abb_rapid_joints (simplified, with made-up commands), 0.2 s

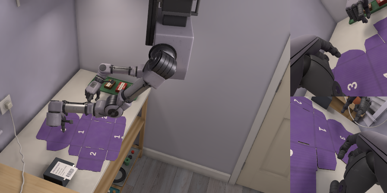R joints 0 4 90 50 -68 -68, 435 -155 57, 9 21 -97, 50 83 22, 28, tips 16 17 108, 24 76 110, 5 43 74, -11 40 66, -27 37 60. L joints 32 -2 55 49 -82 -85, 554 90 106, 0 -24 -97, -15 96 -24, 66, tips 15 10 123, 25 -99 125, 5 -43 74, -11 -40 66, -27 -38 59. Torso joints 679. Base. Camera 112 1337 1380, -1 -77 -64, -100 -5 7
T_ROB_R: MoveAbsJ [-0.3,3.6,90.4,49.6,-68.1,-67.8], v10, fine, tool0;
T_ROB_R: g_MoveTo 27.6;
T_ROB_R: Set_thumb [15.5,16.9,108.3];
T_ROB_R: Set_index [23.5,75.8,109.6];
T_ROB_R: Set_middle [5.0,43.2,74.1];
T_ROB_R: Set_ring [-11.3,40.3,66.5];
T_ROB_R: Set_little [-27.0,37.4,59.8];
T_ROB_L: MoveAbsJ [32.1,-2.4,54.5,48.8,-81.8,-85.0], v10, fine, tool0;
T_ROB_L: g_MoveTo 65.8;
T_ROB_L: Set_thumb [15.2,9.8,123.5];
T_ROB_L: Set_index [25.3,-98.7,125.4];
T_ROB_L: Set_middle [5.0,-43.3,74.4];
T_ROB_L: Set_ring [-11.3,-40.3,66.1];
T_ROB_L: Set_little [-27.1,-37.7,59.3];
Set_torso [678.9];
Set_base [0.0,0.0,0.0];

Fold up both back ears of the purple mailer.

T_ROB_R: MoveAbsJ [3.7,1.5,84.5,50.4,-70.4,-74.0], v150, fine, tool0;
T_ROB_R: g_MoveTo 28.1;
T_ROB_R: Set_thumb [15.6,16.8,108.2];
T_ROB_R: Set_index [23.5,75.9,109.6];
T_ROB_R: Set_middle [5.0,43.2,74.9];
T_ROB_R: Set_little [-27.0,37.4,59.9];
T_ROB_L: MoveAbsJ [27.0,3.0,58.4,54.4,-82.9,-88.4], v400, fine, tool0;
T_ROB_L: g_MoveTo 53.3;
T_ROB_L: Set_thumb [15.2,0.8,124.5];
T_ROB_L: Set_index [24.3,-87.7,124.4];
T_ROB_L: Set_middle [5.0,-43.5,74.9];
T_ROB_L: Set_ring [-11.1,-39.6,66.1];
T_ROB_L: Set_little [-27.0,-37.7,59.2];
Set_base [-0.1,0.1,0.0];
